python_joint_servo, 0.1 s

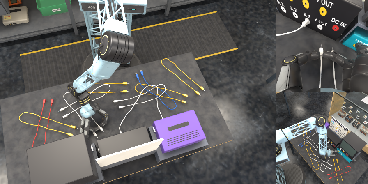R joints -13 81 -29 110 -37 -76 100, 731 -8 24, 65 43 -62, 64 -75 15, 6, tips 0 -17 157, 30 109 169, 0 12 159, -30 113 166. Torso joints 765. Base. Camera 1095 138 1374, -41 5 -91, 0 100 6
arm.servo_j([-0.234, 1.417, -0.506, 1.927, -0.652, -1.318, 1.747])
arm.gripper.move(0.006)
arm.move_thumb(0.000, -0.017, 0.157)
arm.move_index(0.030, 0.109, 0.169)
arm.move_middle(0.000, 0.012, 0.159)
arm.move_ring(-0.030, 0.113, 0.166)
torso.move(0.765)
base.move(0.000, 0.000, 0.000)

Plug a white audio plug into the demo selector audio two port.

arm.servo_j([-0.245, 1.388, -0.523, 1.955, -0.668, -1.325, 1.763])
arm.gripper.move(0.000)
arm.move_thumb(0.000, -0.001, 0.147)
arm.move_index(0.030, 0.101, 0.174)
arm.move_middle(0.000, -0.014, 0.142)
arm.move_ring(-0.030, 0.105, 0.171)
torso.move(0.766)
